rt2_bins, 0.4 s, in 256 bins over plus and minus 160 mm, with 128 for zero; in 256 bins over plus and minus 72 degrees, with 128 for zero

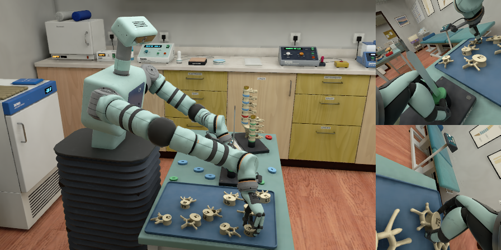R 645 -411 24, -21 -16 -96, 61 -79 -1, 25, tips 13 13 105, 13 65 105, 5 36 62. L 551 -88 42, -8 -35 -93, -97 23 0, 14, tips 15 -21 90, 14 -58 91, 5 -38 53. Base. Camera 665 -1331 724, -21 91 -36, 97 22 -1

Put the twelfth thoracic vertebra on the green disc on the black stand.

0 128 128 128 128 128 128 233 128 130 128 128 125 128 128 128 128 128 129 129 128 128 128 193 128 132 128 128 124 128 128 128 128 128 128 128
